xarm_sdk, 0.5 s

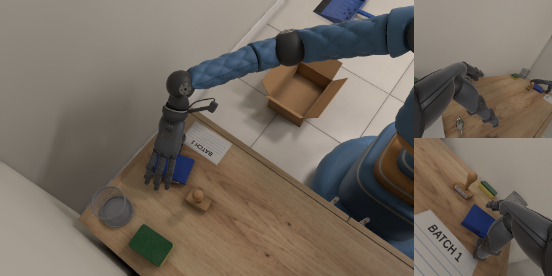R 572 -605 5, 16 6 -99, 94 31 17, 96, tips 17 15 108, 32 129 111, 6 139 114, -21 136 103. L 568 96 200, -8 -80 -59, -98 19 -11, 96, tips 17 13 122, 29 -106 123, 6 -107 125, -18 -107 121. Camera 790 -288 972, -31 -27 -91, -62 78 -2
right.set_servo_cartesian([572.4, -604.6, 5.3, 170.3, -0.2, 108.4])
right.set_gripper_position(850)
right.move_thumb(17.2, 15.2, 108.2)
right.move_index(31.6, 128.5, 110.7)
right.move_middle(5.6, 138.6, 113.8)
right.move_ring(-21.0, 136.2, 103.1)
left.set_servo_cartesian([567.6, 96.4, 200.5, -169.0, -52.9, -109.6])
left.set_gripper_position(850)
left.move_thumb(16.8, 12.6, 122.0)
left.move_index(29.1, -105.9, 123.5)
left.move_middle(5.6, -106.9, 124.6)
left.move_ring(-18.0, -107.0, 121.0)

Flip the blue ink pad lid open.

right.set_servo_cartesian([576.4, -603.5, 5.3, 170.8, -0.1, 108.4])
right.set_gripper_position(847)
right.move_index(31.5, 129.2, 110.2)
right.move_middle(5.6, 139.4, 112.6)
right.move_ring(-21.4, 143.9, 97.9)
left.set_servo_cartesian([567.9, 96.3, 200.0, -168.9, -53.0, -109.7])
